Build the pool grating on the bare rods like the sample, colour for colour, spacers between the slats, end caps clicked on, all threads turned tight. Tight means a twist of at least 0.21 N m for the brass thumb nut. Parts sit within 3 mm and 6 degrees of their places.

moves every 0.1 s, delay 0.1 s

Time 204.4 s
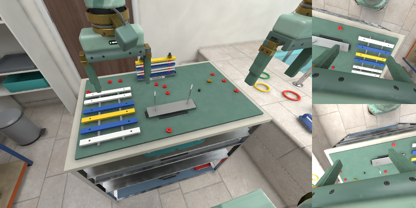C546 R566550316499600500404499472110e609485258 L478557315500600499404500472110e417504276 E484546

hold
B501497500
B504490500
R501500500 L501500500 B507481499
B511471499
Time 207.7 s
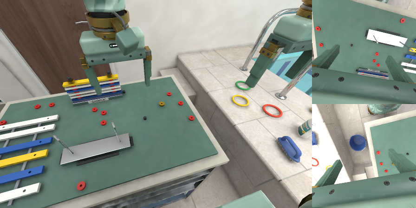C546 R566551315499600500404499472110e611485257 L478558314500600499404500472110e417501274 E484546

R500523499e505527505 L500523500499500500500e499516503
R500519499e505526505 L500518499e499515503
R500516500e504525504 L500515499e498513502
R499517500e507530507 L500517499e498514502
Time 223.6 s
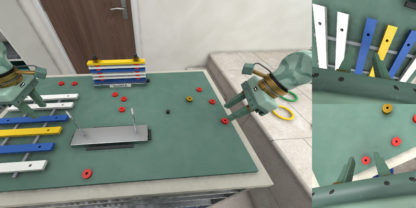C546 R561594324454588509518500598044e630532263 L396593323500600500508500400041e369530256 E496546

L500500500
R500499500
hold
hold
hold
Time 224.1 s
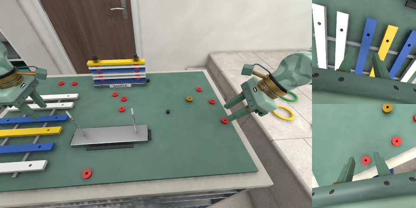C546 R561594324454588509518500598044e630532263 L396593323500600500508500400041e369530256 E496546

L500498499
hold
L500499500
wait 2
R500505500 L498505499
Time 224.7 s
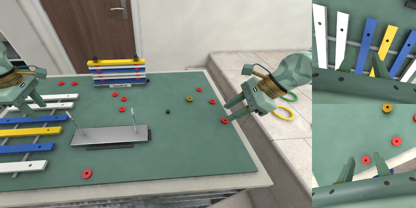C546 R561594324454588509518500598044e630532263 L396593324500600500508500400041e369530256 E496546

R500510499 L495511498
R501515499 L493516498
R501517499500501501500 L493517498
R500516499 L495516498
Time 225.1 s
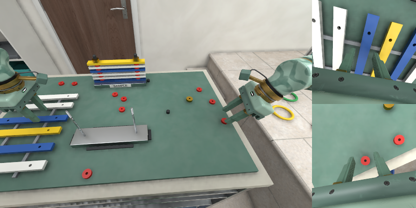C546 R561600324454588509519500598044e630534264 L393599323500600500508500400041e368533255 E496546

R500513499500500500500 L497513499
R500508500 L499508500
R500504500 L500505500
hold
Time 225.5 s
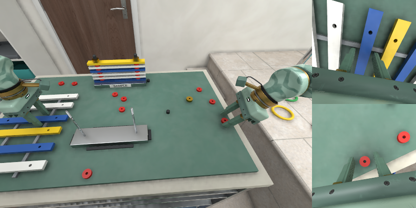C546 R561604324454588509519500598044e629535264 L392604323500600500508500400041e368534255 E496546

hold
R501500500500500500474 L500499499500500500474
hold
hold
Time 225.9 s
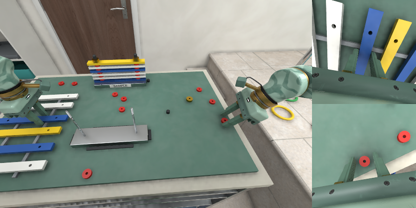C546 R561604324454588509519500598026e629535265 L392604323500600500508500400024e368534255 E496546

hold
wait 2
L500494500
L502487499
L507477497
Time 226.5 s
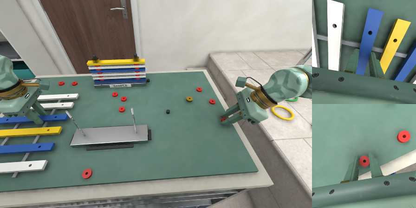C546 R561604324454588509519500598024e629535264 L392602323500600500508500400024e368534255 E496546

L513468495499500500500
L520462494
L526458492499500500500
L528457491498500500500
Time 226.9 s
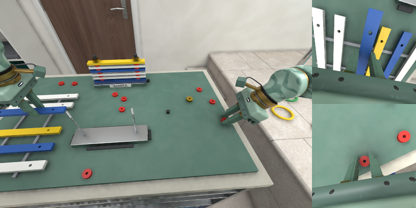C546 R561604324454588509519500598024e629535264 L401586320500600500508500400024e369528255 E496546

L529458491
L532461490
L536465489499501500500
L541473487498500500500e514480512
